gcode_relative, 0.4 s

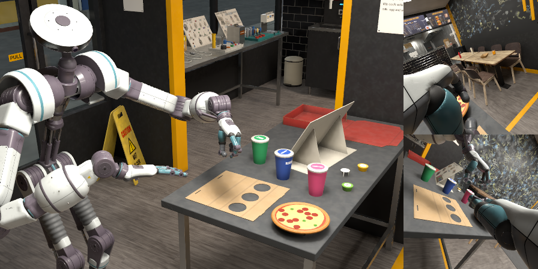R 580 -52 971, 24 28 -93, 58 72 37, 35, tips 72 128 92, 38 177 120, 6 190 126. L 739 226 1049, 17 -33 -93, -87 39 -30, 20, tips 24 -30 133, 25 -86 135, 8 -55 93. Base. Camera 1665 -1343 1878, -52 77 -37, 83 55 -2

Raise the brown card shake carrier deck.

T1 G91 G1 X5.0 Y78.4 Z-56.2 A-10.2 B0.7 C8.8 S35.3
T2 G91 G1 X0.8 Y19.9 Z-60.6 A9.2 B0.2 C-8.8 S19.8
